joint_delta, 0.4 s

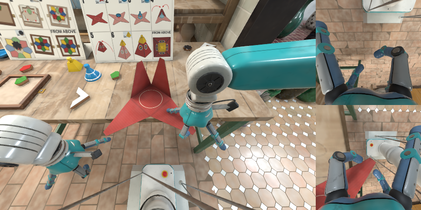R joints 46 27 -81 101 54 -89 -51, 284 -114 827, -11 -12 -99, -71 70 -1, 36, tips 0 -25 111, 96 0 109, 0 25 111, -102 0 103. L joints 35 50 -95 117 -147 68 -45, 196 248 767, -2 4 -100, -70 -71 -2, 36, tips 0 25 111, 96 0 109, 0 -24 111, -93 0 111. Torso joints 577. Base. Head 0 55. Camera 148 0 1161, 57 0 -82, 0 -100 0

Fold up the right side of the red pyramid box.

R502494499487509494495501t500499500i500500500m500501500r503500501 L508482510479506492494499t500499500i500500501m500500500r497500497 B500500500 E500500
